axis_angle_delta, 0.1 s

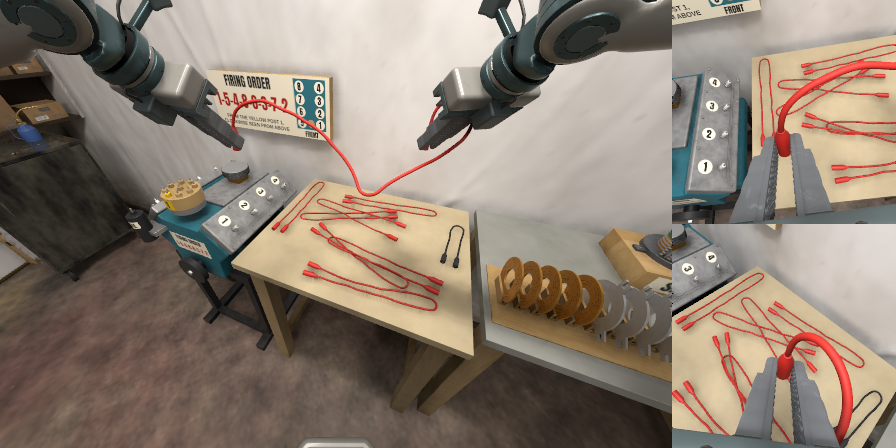R 600 -190 404, 66 17 -73, 24 -97 -1, 15. L 590 204 410, 63 -23 -74, -37 -93 -2, 14. Base. Head 0 40. Camera 139 -1 576, 76 0 -65, 0 -100 0

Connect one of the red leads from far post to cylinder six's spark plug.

right position: -0.6 -1.8 1.3; rotation: 0.05 -0.40 0.92 6.3; gripper: 0.0
left position: 0.4 -0.1 0.9; rotation: -0.65 -0.65 0.40 3.8; gripper: 0.0
base: 0.0 0.0 0.0
head: 0.0 -0.1
